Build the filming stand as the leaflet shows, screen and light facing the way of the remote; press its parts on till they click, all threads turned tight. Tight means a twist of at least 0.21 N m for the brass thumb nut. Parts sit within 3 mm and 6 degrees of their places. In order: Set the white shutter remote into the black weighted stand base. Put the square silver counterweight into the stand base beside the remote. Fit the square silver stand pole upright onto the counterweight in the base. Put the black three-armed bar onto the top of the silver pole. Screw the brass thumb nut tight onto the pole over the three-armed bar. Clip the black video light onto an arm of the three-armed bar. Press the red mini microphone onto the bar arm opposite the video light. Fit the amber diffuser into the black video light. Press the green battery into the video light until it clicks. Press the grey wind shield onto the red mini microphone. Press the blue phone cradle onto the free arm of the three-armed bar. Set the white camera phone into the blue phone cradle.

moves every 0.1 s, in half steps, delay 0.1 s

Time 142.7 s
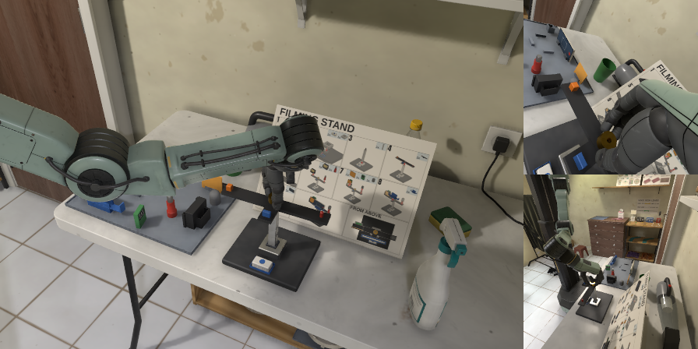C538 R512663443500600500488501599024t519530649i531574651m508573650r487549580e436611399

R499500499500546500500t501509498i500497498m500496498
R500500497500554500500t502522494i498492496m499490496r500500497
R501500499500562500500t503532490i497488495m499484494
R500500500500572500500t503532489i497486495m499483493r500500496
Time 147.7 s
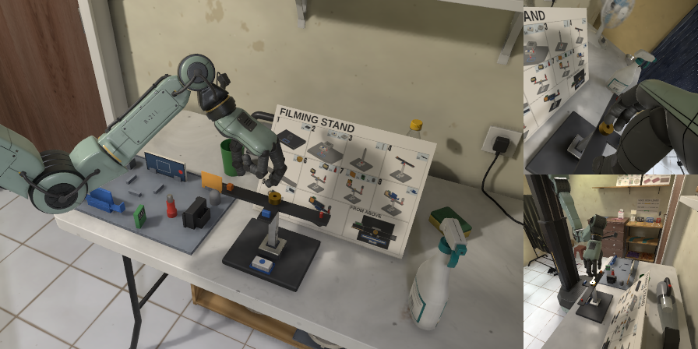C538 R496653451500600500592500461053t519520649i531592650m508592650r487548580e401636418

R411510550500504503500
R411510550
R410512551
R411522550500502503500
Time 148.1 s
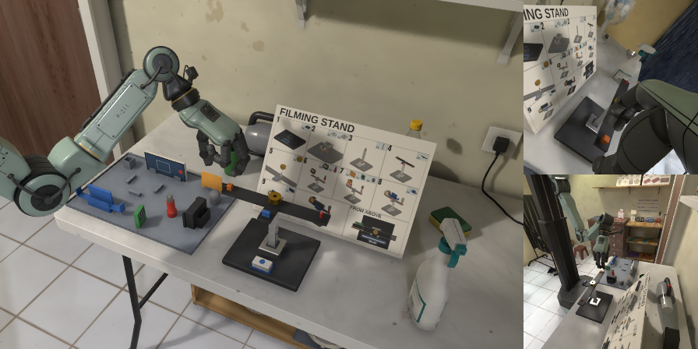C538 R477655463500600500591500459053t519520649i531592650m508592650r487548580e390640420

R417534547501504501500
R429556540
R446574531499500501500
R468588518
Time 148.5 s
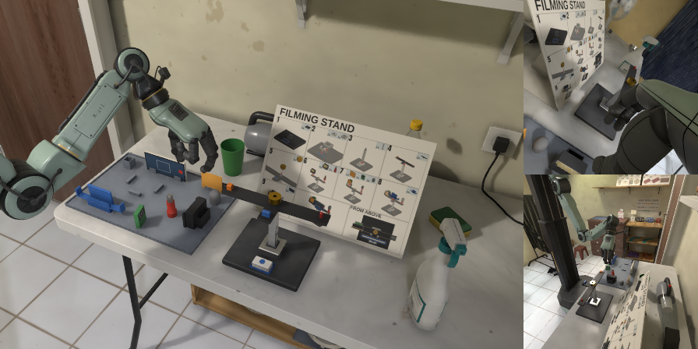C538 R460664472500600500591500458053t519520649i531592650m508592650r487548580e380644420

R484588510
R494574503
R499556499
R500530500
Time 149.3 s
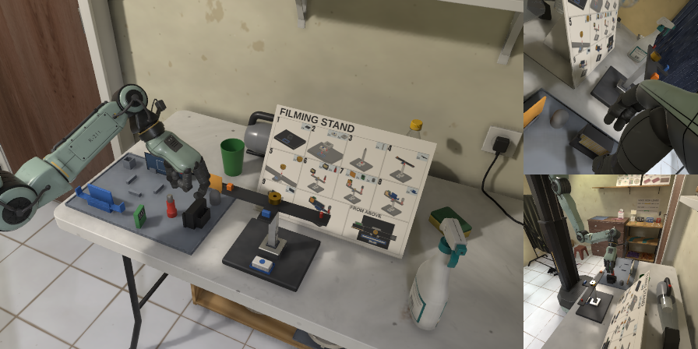C538 R456684474500600500591500458053t519520649i531592650m508592650r487548580e377646416

R542534477501502499500
R535554481
R517566491
R504560499
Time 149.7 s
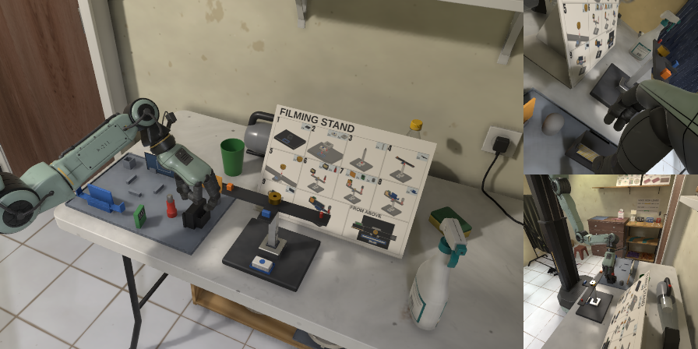C538 R463695471500600500590501457053t519520649i531592650m508592650r487548580e378646414

R500544500
R499524499
hold
hold
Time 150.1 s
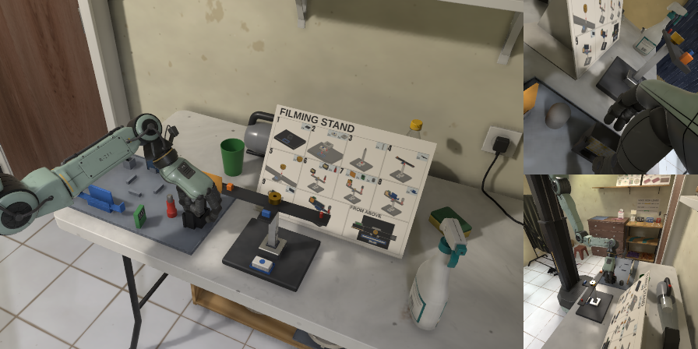C538 R463702471500600500590500457053t519520649i531592650m508592650r487548580e378646414

hold
Rt500504500i500496500m500497500
Rt500506500i500495500m500495500
Ri500495500
Rt500504500i500495500m500495500
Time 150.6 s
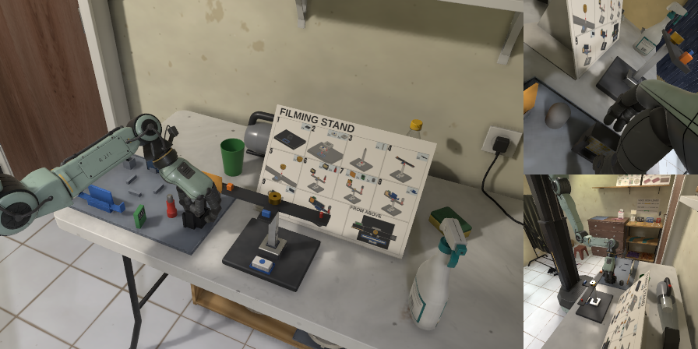C538 R463701471500600501590500457045t520524649i531588650m508589650r487548580e378646414

Rt500504500i500495500m500495500
Ri500495500m500495500
Rt499500500i500495500m500495500
Rt500503499i499498499m500499499
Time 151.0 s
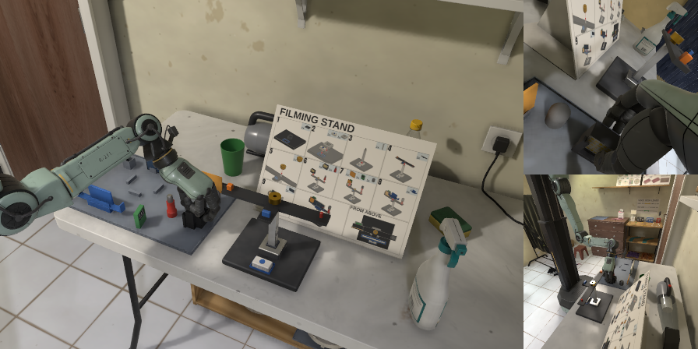C538 R463701471500600501590500457038t519526649i531583650m508584650r487548580e378646414

Rt501511498i499496499m500496499r500501497
Rt502520496i499494498m500494498r500500496
R500496500t502520495i499492498m500492497
R500490500i499490498m500491497r500500497
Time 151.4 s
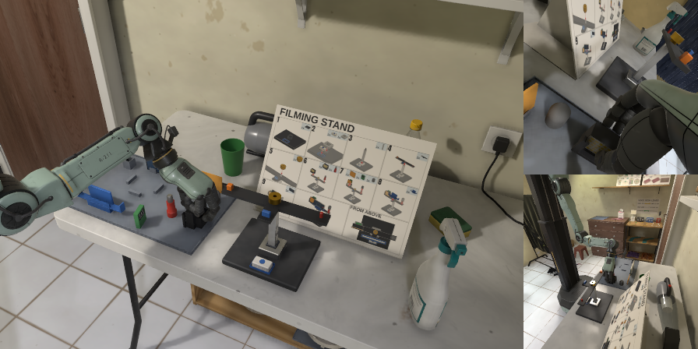C538 R463701471500600501590500457035t520529648i531583650m508583650r487548576e378646414

R500474500i499489498r500500497
R500454500t501518496r500500497
R501432501r500500497
R501410501r500501497
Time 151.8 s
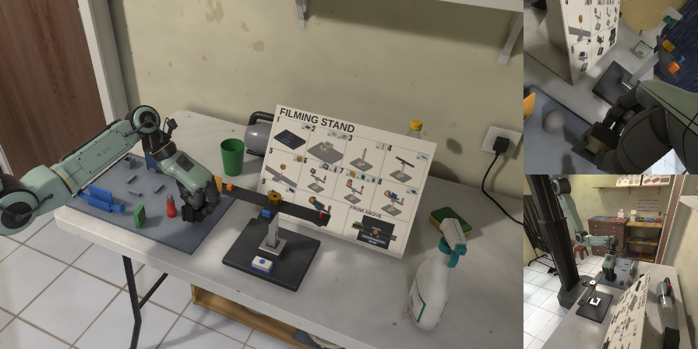C538 R463692471500600501590500457035t519529648i531583650m509583649r487548573e378646414

R501396499
R501392499t502519496r500501497
R507398496499496501500
R516414490499492501500
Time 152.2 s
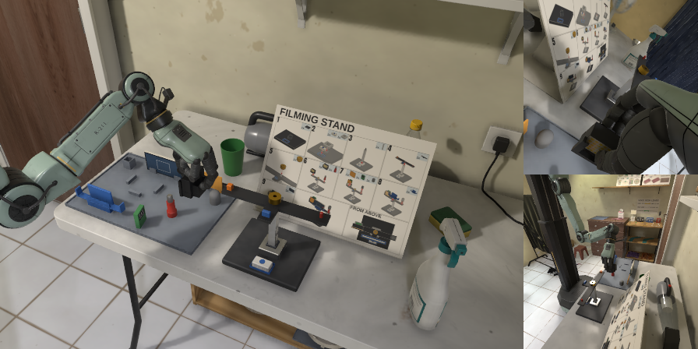C538 R464669470501600501591500458035t519528648i531582650m509583649r487550569e382644418

R521434487499484501500r500501498
R518460490499472501500
R513474493500464500500
R511480491500462500500
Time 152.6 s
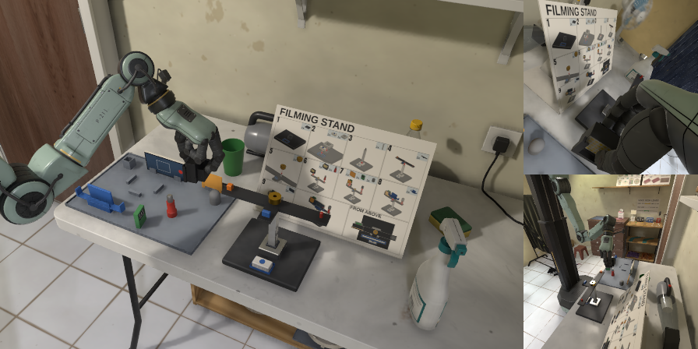C538 R468658468500600500597500477035t519529649i531582650m509583649r487551567e385643417

R513482490500464500500
R514484491500464500500
R516482490501464499500
R516482490501464499500
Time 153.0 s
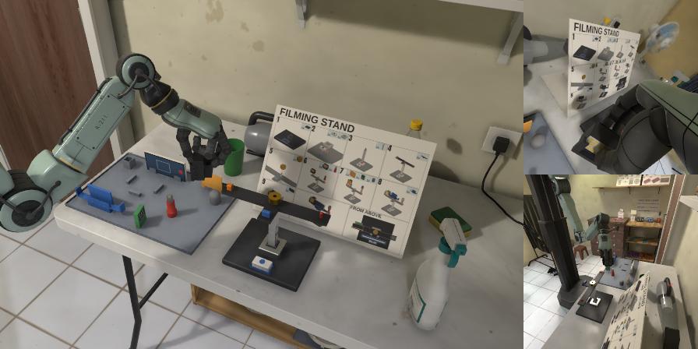C538 R471654466500600500600500505035t519529649i531582650m509583649r487551567e386644413

R516484490500464500500
R517484489500464500500
R520486489500464500500
R520488489501464501500
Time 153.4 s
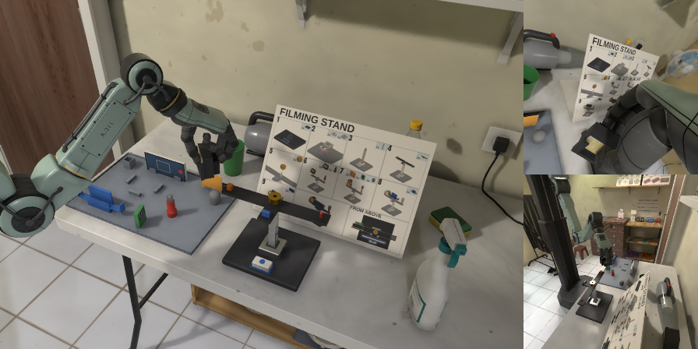C538 R475651463500600500594500533035t519529649i531582650m509583649r487551567e390644410

R518488487501464501500
R518486487501464499500
R518486487501464499500
R518486487500464500500
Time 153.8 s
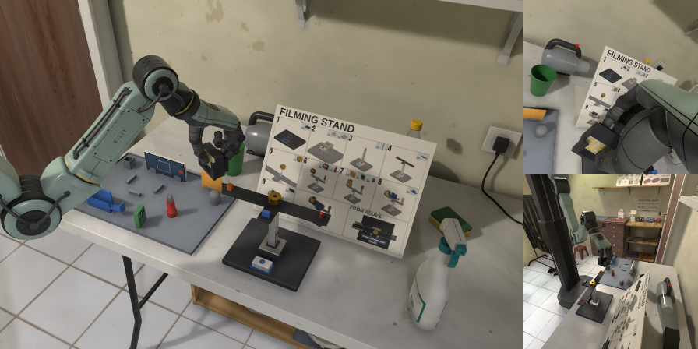C538 R479648461500600500581500559035t519529649i531582650m509583649r487551567e396642407

R517488489500464500500
R516490490501464501500
R513492493501462501500
R510494493500462500500
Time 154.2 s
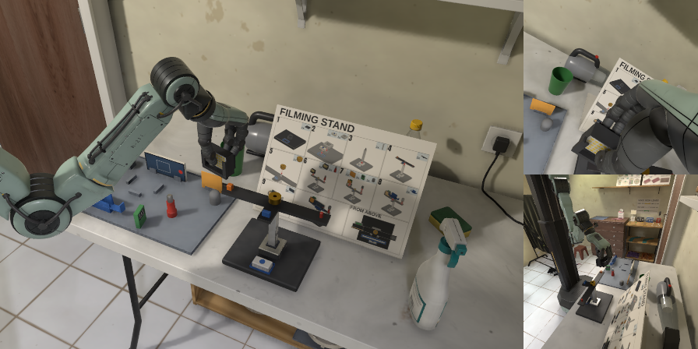C538 R482646459500600500561500580035t519529649i531582650m509583649r487551567e403639405

R511498491500466500500
R516500490500468500500
R516516490500476500500
R514538491
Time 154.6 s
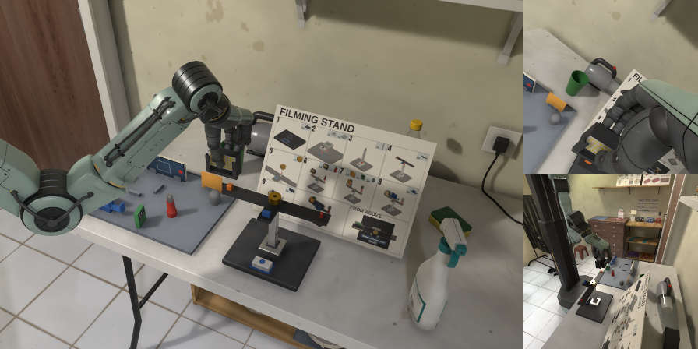C538 R485647457500600500540500592035t519529649i531582650m509583649r487551567e409636404

R510540493
R503518497500500500500
hold
hold
